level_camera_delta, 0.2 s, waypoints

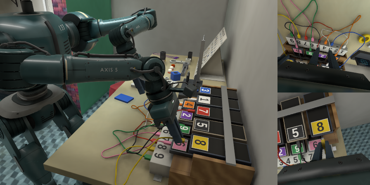R 113 365 456, 40 91 -14, -32 0 -95, 11. L 18 332 694, 40 91 -14, 31 1 95, 28. Base. Camera 503, 0 45 89, 100 -1 0

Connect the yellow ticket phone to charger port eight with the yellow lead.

R504498497500500500489 L500500500500500500500 B500500500
